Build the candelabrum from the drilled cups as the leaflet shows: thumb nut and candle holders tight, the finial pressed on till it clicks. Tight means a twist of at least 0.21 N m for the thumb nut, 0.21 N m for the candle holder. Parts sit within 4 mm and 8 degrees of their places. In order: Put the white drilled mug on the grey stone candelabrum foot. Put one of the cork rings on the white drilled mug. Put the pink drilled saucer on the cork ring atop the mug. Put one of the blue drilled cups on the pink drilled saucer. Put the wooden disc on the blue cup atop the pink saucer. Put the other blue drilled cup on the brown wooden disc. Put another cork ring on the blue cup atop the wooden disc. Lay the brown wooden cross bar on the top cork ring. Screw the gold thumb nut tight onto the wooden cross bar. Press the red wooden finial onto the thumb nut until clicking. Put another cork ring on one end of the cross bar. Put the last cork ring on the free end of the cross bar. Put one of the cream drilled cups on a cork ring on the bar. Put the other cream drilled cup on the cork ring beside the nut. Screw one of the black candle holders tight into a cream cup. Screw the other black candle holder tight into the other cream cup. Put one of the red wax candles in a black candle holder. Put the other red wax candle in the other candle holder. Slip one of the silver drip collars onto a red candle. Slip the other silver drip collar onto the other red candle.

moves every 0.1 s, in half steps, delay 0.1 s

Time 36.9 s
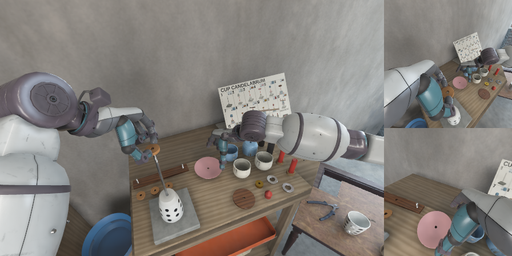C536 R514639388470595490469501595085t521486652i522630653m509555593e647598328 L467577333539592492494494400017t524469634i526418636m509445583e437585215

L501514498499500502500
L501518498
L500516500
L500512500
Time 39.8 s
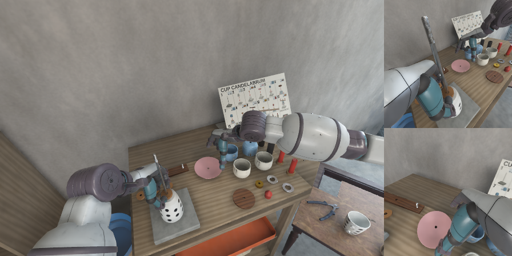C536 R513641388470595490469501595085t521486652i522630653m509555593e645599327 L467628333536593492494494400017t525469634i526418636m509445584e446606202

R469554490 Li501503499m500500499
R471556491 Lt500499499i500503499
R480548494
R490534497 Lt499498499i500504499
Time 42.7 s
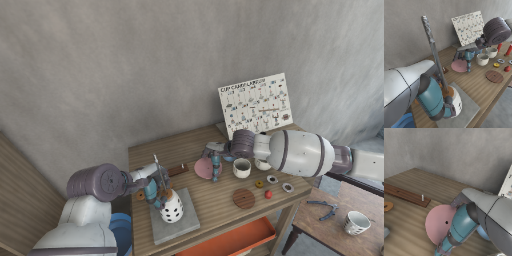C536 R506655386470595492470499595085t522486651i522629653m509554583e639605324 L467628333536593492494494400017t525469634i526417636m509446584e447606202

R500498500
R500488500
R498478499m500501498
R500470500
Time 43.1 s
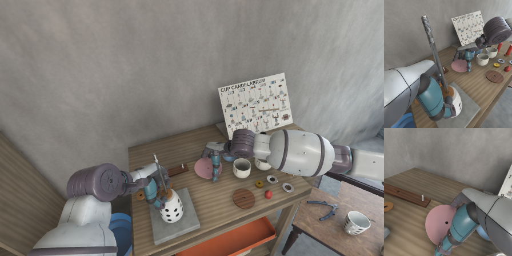C536 R506654386471595491470500595084t522486652i522627653m509554580e639605325 L467628333536593492494494400017t525469634i526417636m509446584e446606202

R500474500 Lt499499499
R500486500t500508500i500499500
hold
R500500500t499492498i499507498m500499515
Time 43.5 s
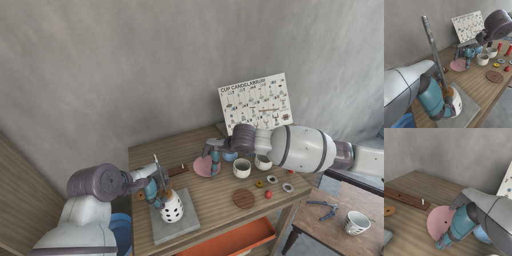C536 R506649386471595491469500595060t522504655i522613657m509555578e639603325 L467628333536593492494494400017t525469634i526418636m509446584e447606202

Rt499493498i499507497
Rt499497498i499507497
Rt500501499i500505498
Rt500504500i500505498
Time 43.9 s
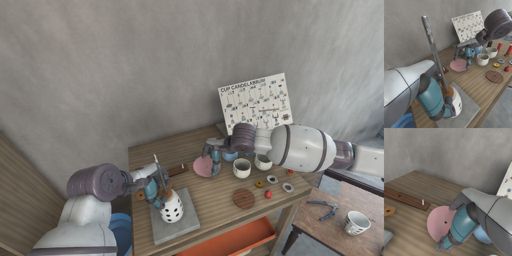C536 R506649386471595491469500595064t521499653i521614657m509554593e639603325 L467628333536593492494494400017t525469633i526418636m509446584e447606202

R500500500t500506500i500505498 L500500500
Ri500510498
Rt500495500i500507498
Rt500487500i500509498 Lt500499500i500501500
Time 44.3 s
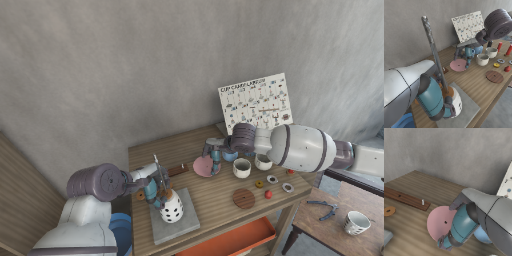C536 R506649386471595491469500595062t521504653i522619656m509554593e639603325 L467628333536593492494494400017t524469633i526418636m509446584e446606202

Rt500486500i500508498 Lt500501500i500499500
R505494503t500488499i500511497
R513484505 Li500499500
R525470509 Lt500502500i500499500
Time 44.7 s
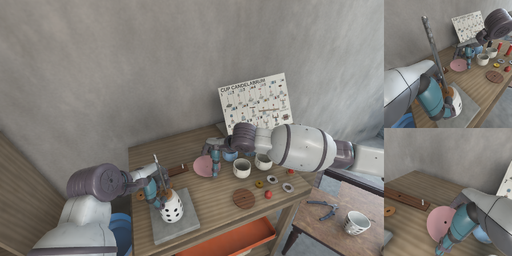C536 R507648386471595491469500595083t521488652i522628653m509554593e640603326 L467628333536593492494494400018t524470633i526417636m509446584e446606202

R535460512 L500500500t500503500i499497500
R534460513 L496490500t500506500i499493500m500500504
R525470509 L490474502t500506500i499492499m500500506
R513484505 L475450505t500503500m500500507
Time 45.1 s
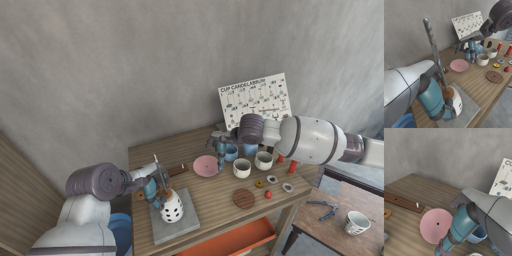C536 R513641388471595491470500595085t521486652i522629653m509554593e645600327 L466626333536593492494494400025t524474633i525412636m509446586e446605202

L460428506m500500505
L440418507501504498500m500500503
L423422504502506496500m500500502
L413430501502508496500
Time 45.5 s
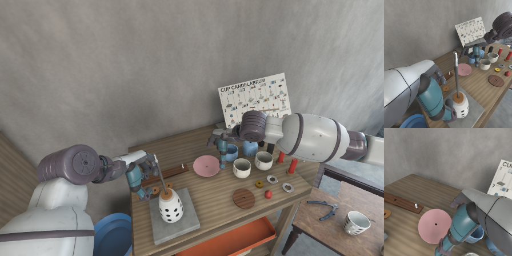C536 R514639389471595491469500595085t521486652i522629653m509554593e646599327 L457612334537593492492495400029t524476633i524408635m509446592e443599206

L410430502502508496500
L412430503502508496500
L412430503504506497500
L412432503504506497500
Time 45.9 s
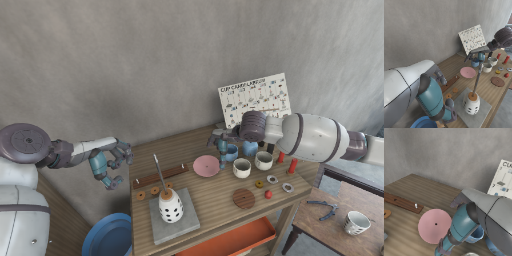C536 R514639389471595491469500595085t521486652i522629653m509554593e646599327 L439598334539592492487497401029t524476633i524408635m509446593e438588211

L410432502502506496500
L413432501502506496500
L415434502503506499500
L433448503503506499500
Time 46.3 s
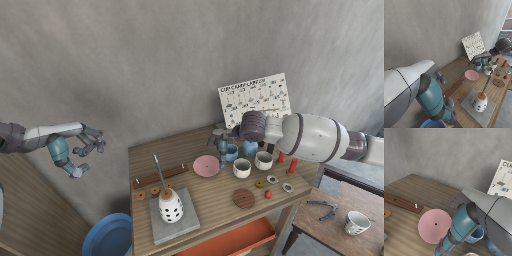C536 R514640389471595491469500595085t521486652i522629653m509554593e646599327 L419582335541591492482500402029t524476633i524408635m509446593e434572220

L456464502
L479484500
L491492500
hold
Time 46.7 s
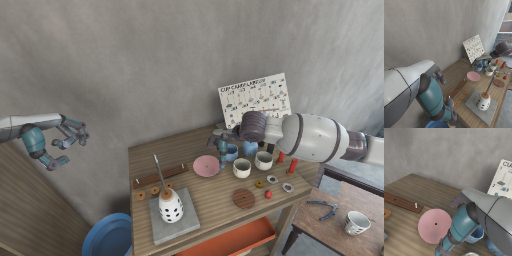C536 R514640389471595491469500595085t521486652i522629653m509554593e646599327 L413577335542591492481500402029t524476633i524408635m509446593e433566223

hold
hold
L500502500500502500500
hold
R500502500
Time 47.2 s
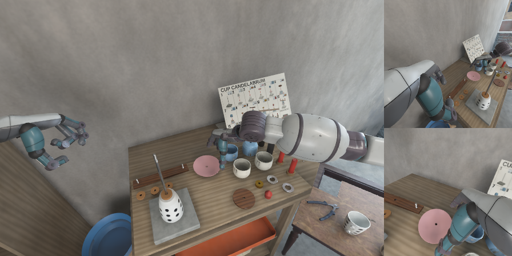C536 R514639389471595491469500595085t521486652i522629653m509554593e646599327 L412577335541591492480500402029t524476633i524408635m509446593e434566224

R493512501
R481524501
R468540501
R461552502
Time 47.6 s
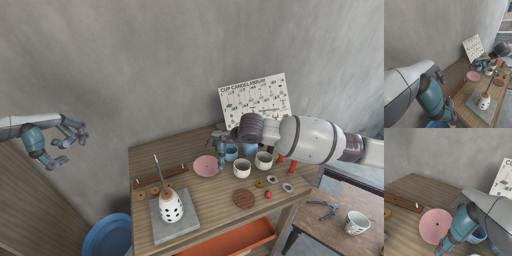C536 R511644389471595490469500595085t521486652i522629653m509554593e643601327 L413577335541591492480500402029t524476633i524408635m509446593e434566224

R466558500e465518493
R477554497
R488536498
R495524497
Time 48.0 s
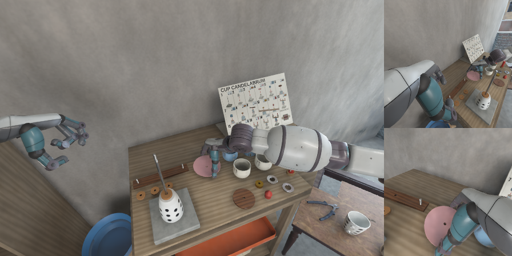C536 R505654389471595490469500595086t521486652i522630653m509554593e637604325 L412577335541591492480500402029t524476633i524408635m509446593e434566224

R498512499
hold
hold
hold
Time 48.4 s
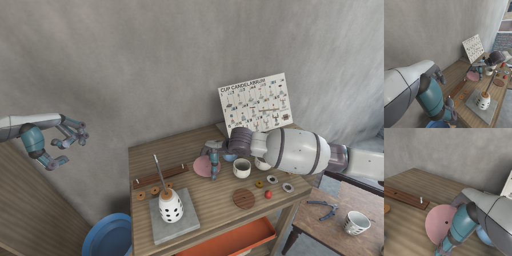C536 R505655389471595491469500595087t521485651i522631652m509554593e636605325 L413577335541591492480500402029t524476633i524408635m509446593e434566224

Rt500508503i500498501
Rt500511503i500495502m500500499
Rt500515504i500491503m500499496
Rt500516504i500488504
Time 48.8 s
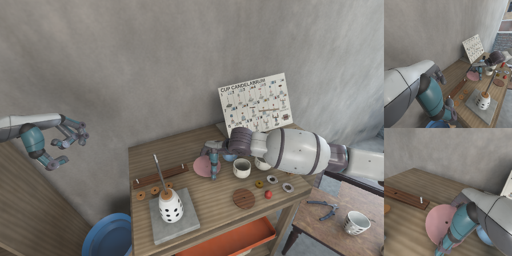C536 R505655389471595491469500595086t521486652i522630653m509554592e637605325 L413577335541591492480500402029t524476633i524408635m509446593e434566224

Ri500489503m500500496
Rm500500496
Rm500500496 L499500502
Rm500500496
